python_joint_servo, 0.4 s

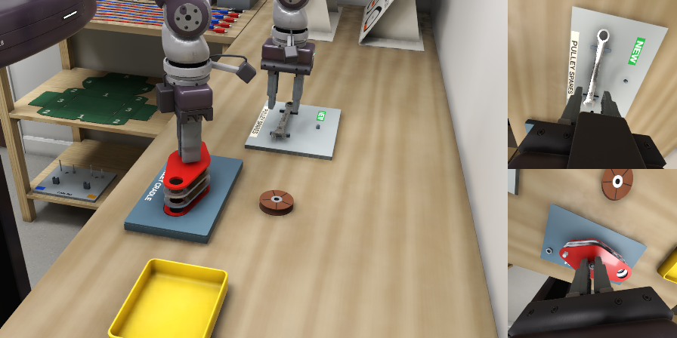R joints -27 30 45 80 0 25 167, 404 -13 87, -1 0 -100, 64 -77 0, 12. L joints 11 47 26 80 0 27 85, 482 271 67, -1 0 -100, 99 10 -1, 38. Torso joints 853. Base. Camera 725 -704 517, -25 82 -52, 95 32 4
right.servo_j([-0.473, 0.517, 0.790, 1.400, 0.005, 0.442, 2.918])
right.gripper.move(0.012)
left.servo_j([0.190, 0.817, 0.462, 1.395, -0.005, 0.477, 1.490])
left.gripper.move(0.038)
torso.move(0.853)
base.move(0.000, 0.000, 0.000)

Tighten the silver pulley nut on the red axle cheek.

right.servo_j([-0.474, 0.523, 0.786, 1.394, 0.003, 0.450, 2.907])
right.gripper.move(0.027)
